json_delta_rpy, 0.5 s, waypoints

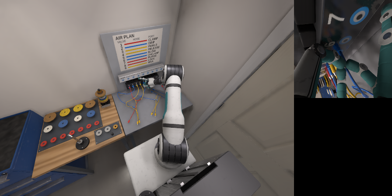R 758 -195 85, 70 49 -52, -71 50 -50, 5, tips 0 -6 128, 96 -32 142, 9 8 133, -10 9 133, -89 -29 145. Base. Camera 12 150 820, 57 -29 -77, -45 -89 0

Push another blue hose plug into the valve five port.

{"arm": {"position": {"x": -11.0, "y": -0.2, "z": 1.1}, "rotation": {"roll": 0.1, "pitch": -0.1, "yaw": -0.3}, "grip": 0.00, "thumb": {"thumb_x": 0.0, "thumb_y": -1.7, "thumb_z": 2.7}, "index": {"index_x": 2.0, "index_y": 0.0, "index_z": -1.0}, "middle": {"middle_x": -5.1, "middle_y": -1.3, "middle_z": -2.0}, "ring": {"ring_x": 5.7, "ring_y": -2.0, "ring_z": -2.3}, "little": {"little_x": -4.1, "little_y": -2.1, "little_z": -2.2}}, "base": {"forward": -0.4, "left": 0.7, "turn_left": 0.0}}
